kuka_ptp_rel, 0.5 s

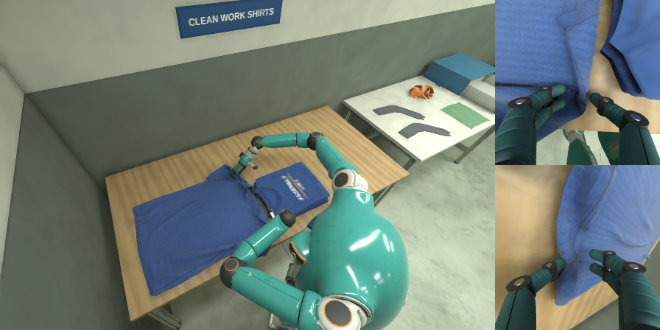R joints 48 73 -49 78 109 -50 -72, 550 -374 37, 36 45 -82, 20 82 54, 35, tips 0 -27 145, 12 26 147, -12 26 146. L joints 85 11 -86 113 -126 84 -13, 269 -124 28, 22 -17 -96, -69 -73 -3, 35, tips 0 27 145, 12 -26 146, -12 -26 146. Torso joints 476. Base. Camera 254 394 1099, 19 -62 -76, -94 -33 4

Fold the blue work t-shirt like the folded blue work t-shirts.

R: PTP_REL {A1 -0.79, A2 1.69, A3 0.86, A4 1.19, A5 0.93, A6 -0.45, A7 -0.28}
R: GRIP(35.0)
L: PTP_REL {A1 1.02, A2 0.04, A3 1.19, A4 0.98, A5 1.31, A6 1.09, A7 0.49}
L: GRIP(35.1)
